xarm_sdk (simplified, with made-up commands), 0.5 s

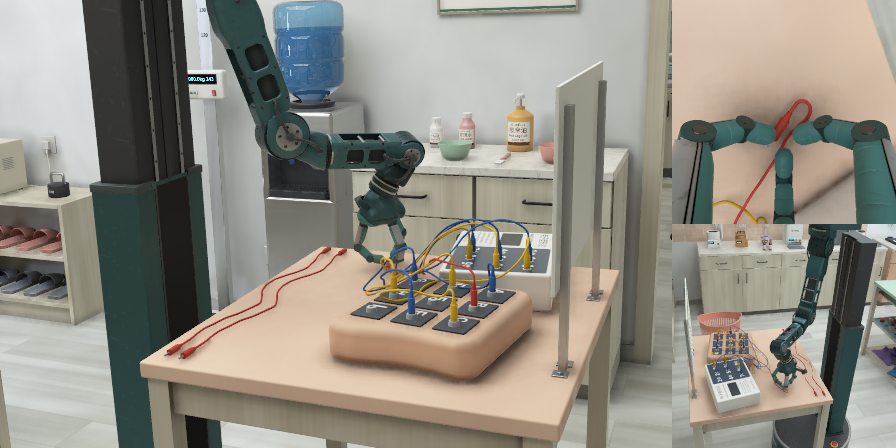R 301 240 16, 13 8 -99, 93 32 15, 20, tips 0 -19 136, 16 9 136, -16 9 136. Base. Camera 911 -1449 552, -39 89 -24, 92 39 -4
arm.set_servo_cartesian([300.5, 239.9, 15.7, 171.4, -2.0, 109.3])
arm.set_gripper_position(117)
arm.move_thumb(0.0, -18.5, 136.4)
arm.move_index(16.3, 9.4, 136.1)
arm.move_middle(-15.6, 9.0, 136.2)
base.move(0.0, 0.0, 0.0)

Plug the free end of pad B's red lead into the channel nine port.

arm.set_servo_cartesian([296.1, 238.7, 0.4, 174.7, -1.8, 104.6])
arm.set_gripper_position(116)
arm.move_thumb(0.0, -18.5, 136.5)
arm.move_index(16.3, 9.8, 136.3)
arm.move_middle(-15.8, 9.1, 136.4)
